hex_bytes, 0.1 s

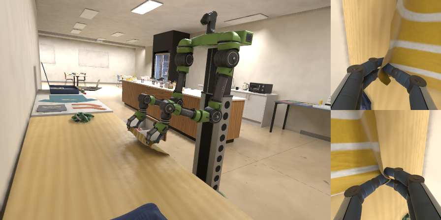R -231 417 1261, -59 71 -38, -60 -71 -38, 0, tips 0 -5 142, 12 5 145, -12 3 144. L -66 417 1005, -59 71 -38, 60 71 38, 0, tips 0 3 141, 12 -5 144, -12 -6 144. Base. Camera 1309, 2 21 98, 100 -7 0

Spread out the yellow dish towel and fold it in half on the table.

800800800800800800FFF800800800800800800800800800800800800800800800FFF800800800800800800800800800936804801
